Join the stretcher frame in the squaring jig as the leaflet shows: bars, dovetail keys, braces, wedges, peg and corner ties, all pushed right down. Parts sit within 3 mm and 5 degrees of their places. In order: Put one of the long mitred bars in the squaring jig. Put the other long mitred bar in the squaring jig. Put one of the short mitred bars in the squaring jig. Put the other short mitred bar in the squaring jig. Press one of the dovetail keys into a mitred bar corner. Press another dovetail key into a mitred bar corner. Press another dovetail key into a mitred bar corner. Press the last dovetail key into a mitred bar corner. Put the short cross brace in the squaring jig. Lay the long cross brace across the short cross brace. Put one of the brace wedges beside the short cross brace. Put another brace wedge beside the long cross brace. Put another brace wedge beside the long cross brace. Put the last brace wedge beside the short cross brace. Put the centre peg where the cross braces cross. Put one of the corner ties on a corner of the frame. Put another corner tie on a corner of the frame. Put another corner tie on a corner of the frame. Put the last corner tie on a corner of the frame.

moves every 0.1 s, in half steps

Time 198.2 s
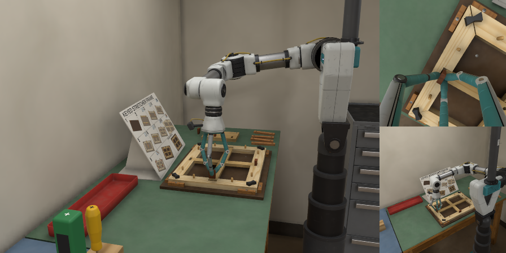C516 R521620536497600492529509595006t500488699i506506698m496506698e550537626

R504516498496500502500
R502514498498500502500
R502510498
Ri497494498m503493498
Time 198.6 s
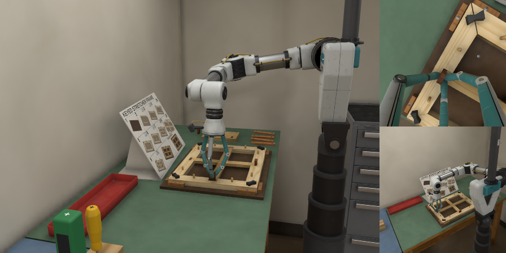C516 R521623536496599490528510595006t500488699i506506698m496506698e551539627

hold
hold
R502506496
R502512496t500507498i498496499m502494499
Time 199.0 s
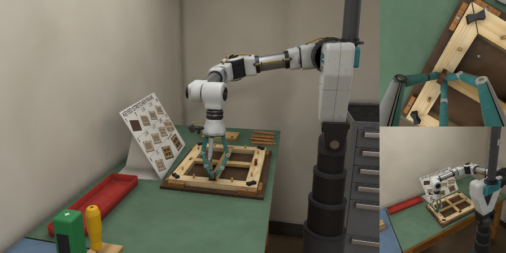C516 R521623536496599490528510595006t500488699i506506698m496506698e551539627

R502512498t500502500i499499500m501498500
R500506498t500499500i501500500m499500500
Rt500499500i501501500m499501500
Rt500499500i502501500m498501500
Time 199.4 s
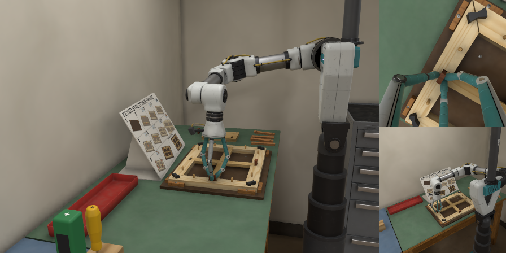C516 R521625536496599490529510595009t500486700i507507698m495507698e551540626

Rt500498500i502501500m498501500
Rt500494499i506502500m493503500
R502498498i507502501m492503501
Rt500497500i506502501m492502501
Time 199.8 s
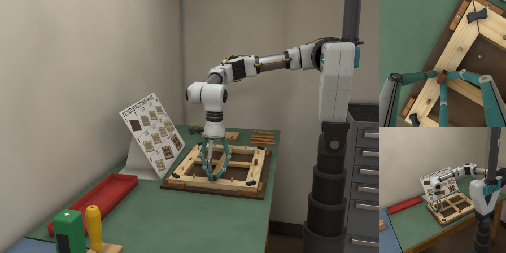C516 R521625536496599490528510595022t500480699i513509698m487510699e551540626

Ri504501501
hold
Rm499500500
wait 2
R502482498
R502464502t500499500i502501501m498500501
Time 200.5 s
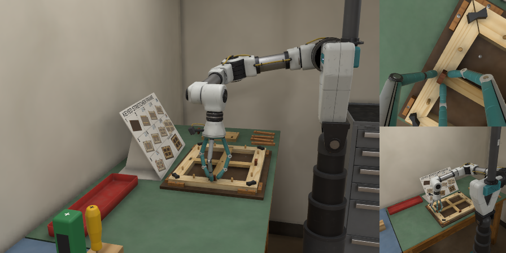C516 R521625536496599490528510595026t500480700i516510699m484510699e551540626

R503444518500506500500
R506438542502514500500m499500500
R510452578502526500500
R511472608502534498500
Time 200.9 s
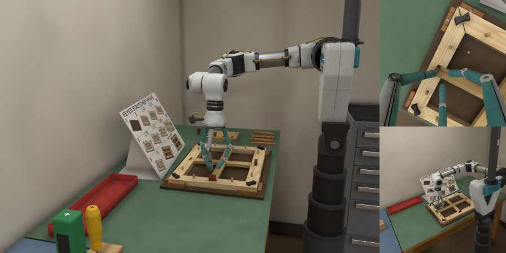C516 R521615542495599491535510593028t500479700i517510700m483510700e552534633

R514490627502540498500
R513496634504542498500
R513498636504544498500
R515498633504544496500
